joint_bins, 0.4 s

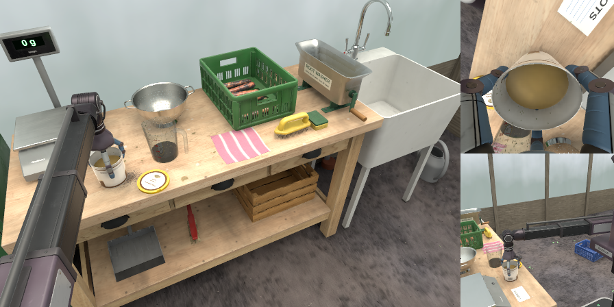R joints -76 185 220 0 -90 -15, 252 822 952, 0 0 -100, -2 100 0, 99, tips 0 -58 147, 52 28 147, -48 27 147. Torso joints 719. Camera 315 -136 1720, 29 70 -65, 91 -41 -3

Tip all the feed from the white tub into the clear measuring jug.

128 128 128 128 128 128 154 129 120 128 143 134 129 112 135 130 126
